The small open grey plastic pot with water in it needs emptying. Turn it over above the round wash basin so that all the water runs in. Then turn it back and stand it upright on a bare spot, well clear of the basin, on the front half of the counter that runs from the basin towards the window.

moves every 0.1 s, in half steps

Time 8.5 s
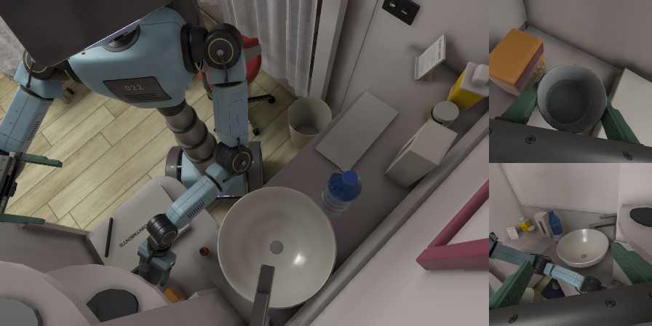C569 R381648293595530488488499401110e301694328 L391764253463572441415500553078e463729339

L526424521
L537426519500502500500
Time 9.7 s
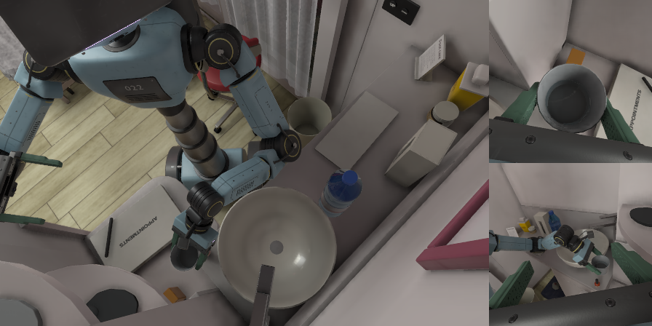C569 R381648293595530488488499401110e301694328 L433724265460572443419500558078e499722342

L576480525500502500500
L568490524500502500500
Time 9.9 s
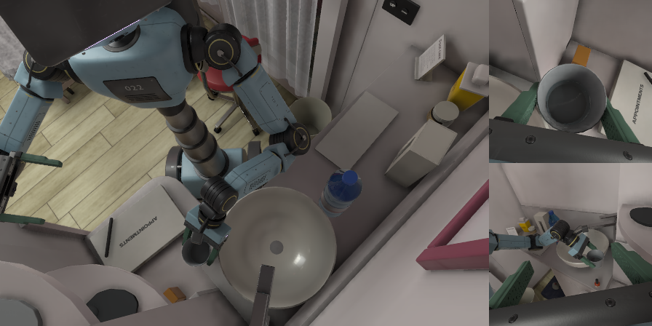C569 R381648293595530488488499401110e301694328 L441723268459572443419500559078e506720346

L556496521
L538498514500502500500
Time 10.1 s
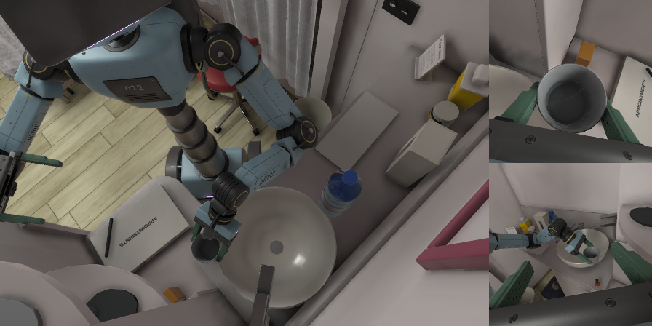C569 R381648293595531488488499401110e301694328 L447722270459572444419500559078e511719350

L522500509
L511500502
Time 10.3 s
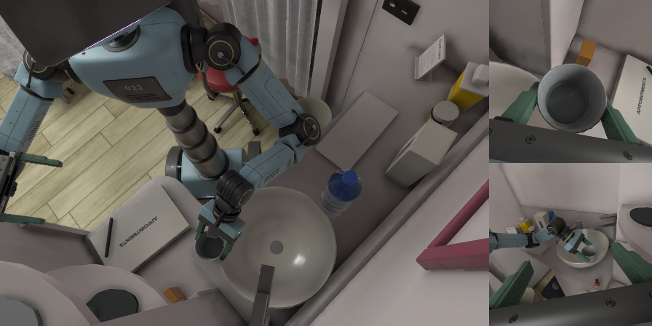C569 R381648293595531488488499401110e301694328 L449722271459572444420500559078e514719352

hold
hold
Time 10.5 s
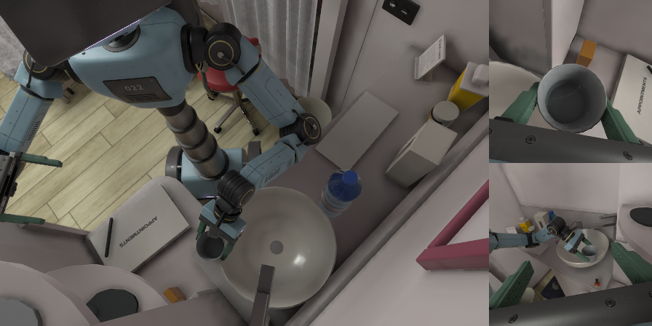C569 R381648293595531488488499401110e301694328 L449722271459572444420500559078e514719352

hold
L508500504
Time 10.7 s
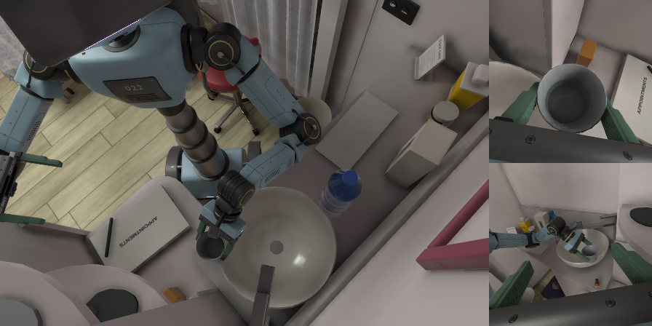C569 R381648293595531488488499401110e301694328 L449723271459572444420500559078e514719352

L519502506
L540502510502498503500
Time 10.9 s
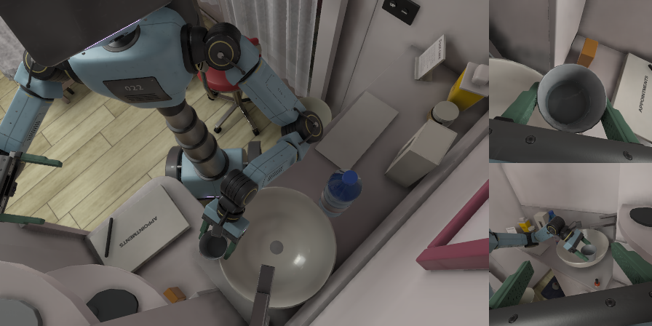C569 R381648293595530488488499401110e301694328 L452723271459572444420500559078e515718353

L555502513506494508500
L570504517508488511500
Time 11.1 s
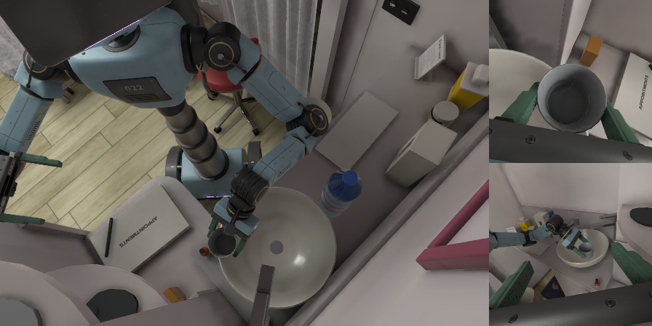C569 R381648293595530488488499401110e301694328 L459723273458572445418495557078e519717357

L577506519511484514500
L568506517513478518500
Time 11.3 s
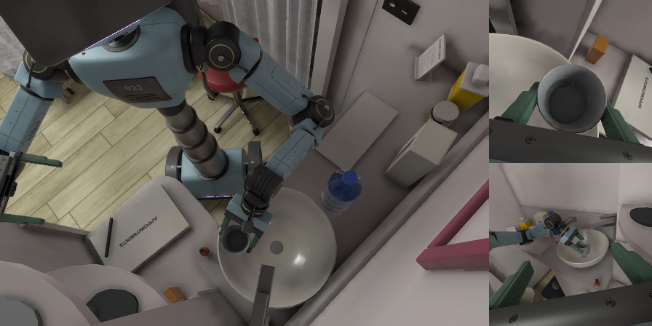C569 R381648293595530488488499401110e301694328 L467724275457572445415488551078e524715363

L554510512516474518500e513502533
L532512506517474520500e500510520
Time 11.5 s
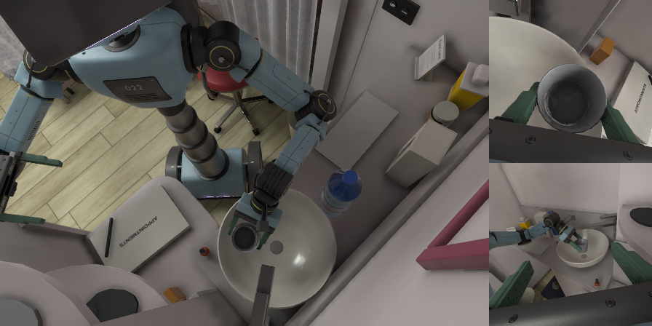C569 R381648293595531488488499401110e301694328 L472725276457572445411478541078e526715367

L516512501518472521500
L504512499517472520500
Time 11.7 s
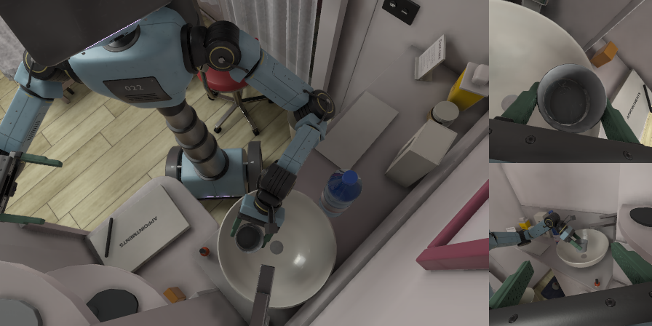C569 R381648293595531488488499401110e301694328 L473726276458573446410469529078e525717368

L499514498517472520500
L499514498517472520500
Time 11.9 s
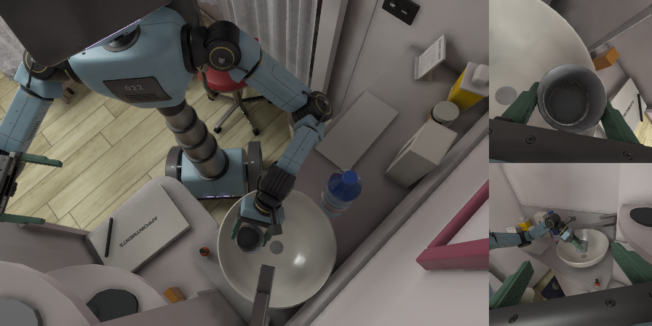C569 R381648293595531488488499401110e301694328 L473728276458573446410460517078e524718368

L499514498516472521500
L499514498516472521500
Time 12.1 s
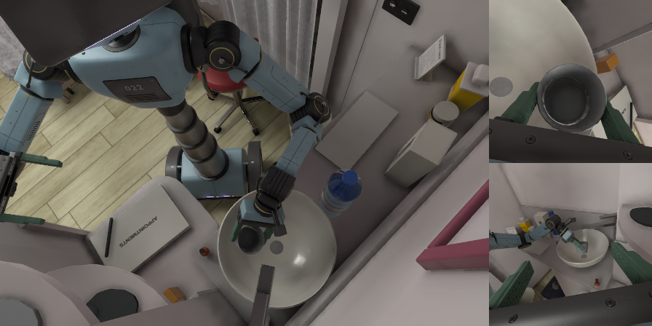C569 R381648293595531488488499401110e301694328 L473730276458573446412453504078e522720368

L499512498517474520500
L499512498516474518500
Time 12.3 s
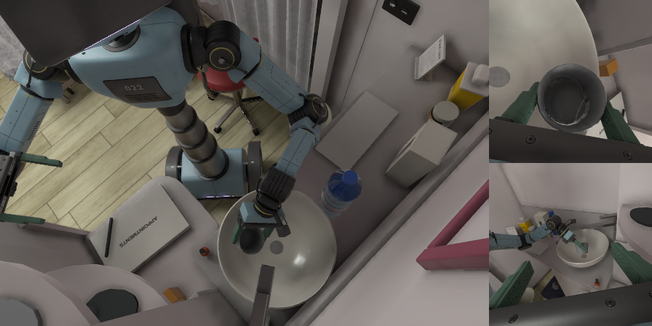C569 R381648293595531488488499401110e301694328 L473731276458574447416446492078e521722368

L498512497516472518500
L499514498516472521500
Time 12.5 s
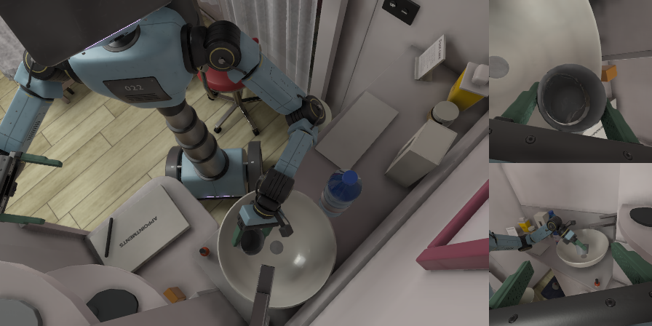C569 R381648293595531488488499401110e301694328 L473732275458574447421441480078e519723368

L499512498516472521500
L499512498514472522500
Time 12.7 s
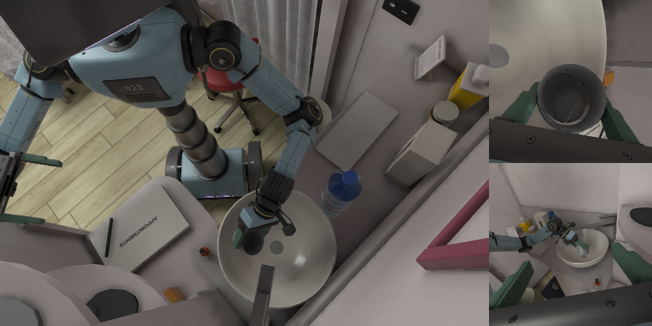C569 R381648293595531488488499401110e301694328 L473734275458574447429437468078e517725369

L499508498512472523500
L499506498511474524500
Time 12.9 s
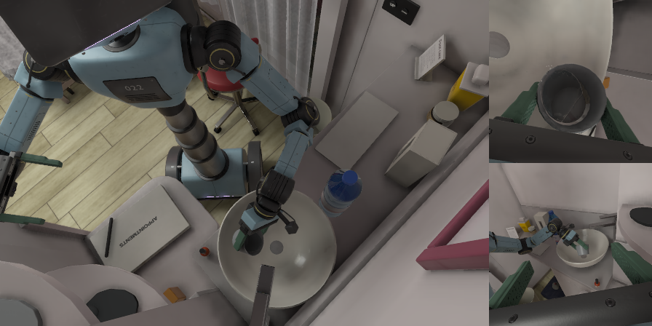C569 R381648293595531488488499401110e301694328 L472735275457572446439433458078e515727369

L500504500509474526500
L500500500506474528500
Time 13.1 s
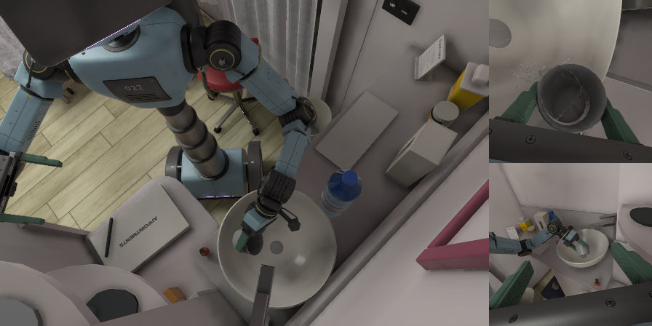C569 R381648293595531488488499401110e301694328 L472735275456570444451429450078e514729371

L500498500502476529500
L500498500501478532500
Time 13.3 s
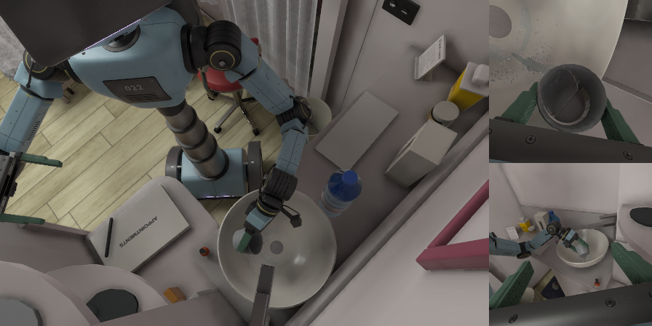C569 R381648293595531488488499401110e301694328 L473735275453565440464424446078e511732373

L500498500501480532500
L500496500500482533505e466526525
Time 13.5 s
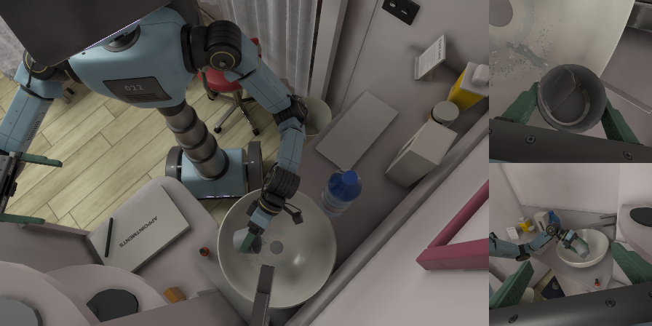C569 R381648293595531488488499401110e301694328 L473735275450559437478421443077e509734376

L500494500498482534500
L500488503497484535500
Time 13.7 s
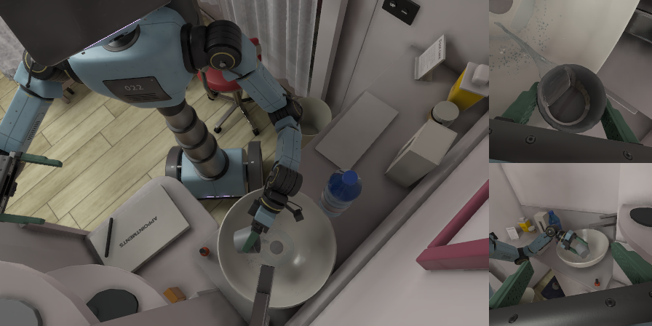C569 R381648293595531488488499401110e301694328 L472734275447552433492418443077e505737379

L501478502495486534500
L500468500494488535500
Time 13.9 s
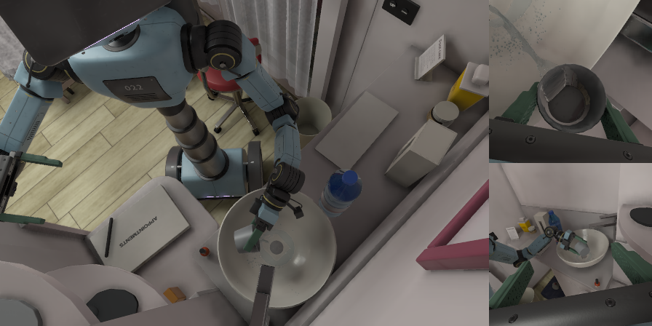C569 R381648293595531488488499401110e301694328 L473731275444543429506417444077e501739381

L500462500492490536500
L500456500492492536500
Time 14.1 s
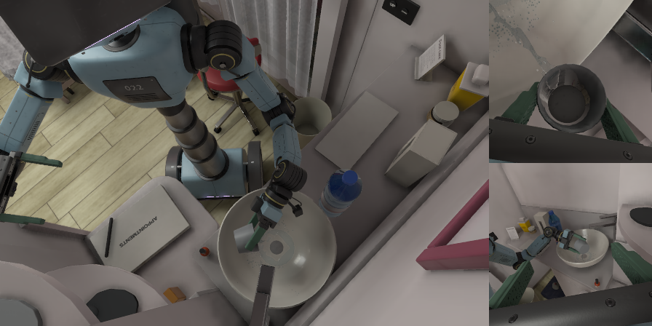C569 R381648293595531488488499401110e301694328 L473726275442533426520417447077e498741382

L500452500492492536500
L500452500491494537500
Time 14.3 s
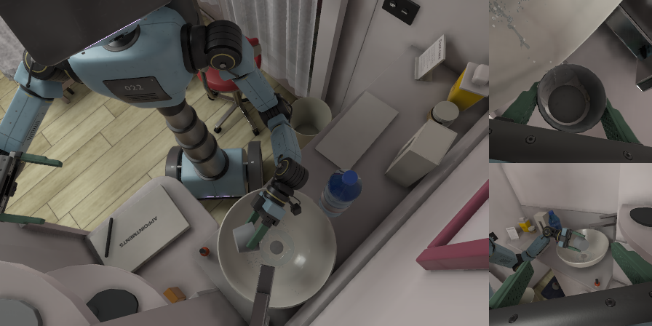C569 R381648293595531488488499401110e301694328 L473721275440523423533420450077e496742383

L500452500488496537500
L500452500487498535500
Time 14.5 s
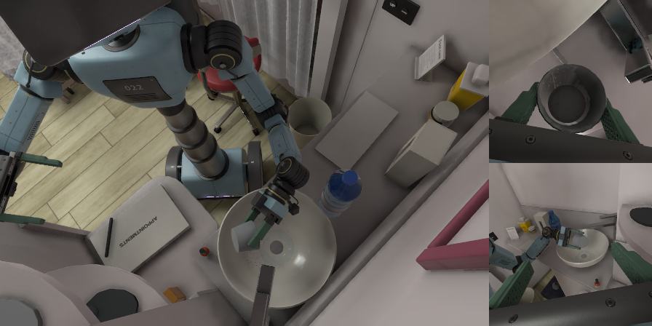C569 R381648293595531488488499401110e301694328 L473716275439511422544423455077e492743383

L501452502487498535500
L501452502488500537500
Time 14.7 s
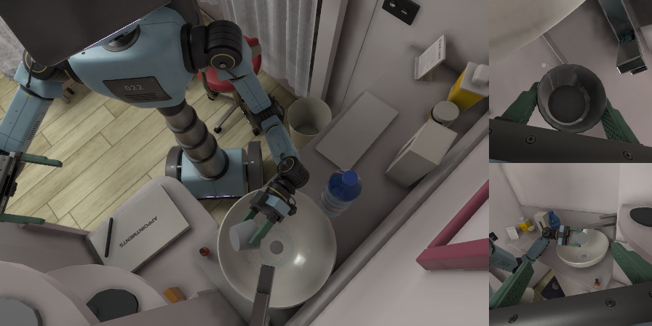C569 R381648293595531488488499401110e301694328 L473711276438499421555427458077e489744383

L501452502488502537500
L501452502488502537500e458510484
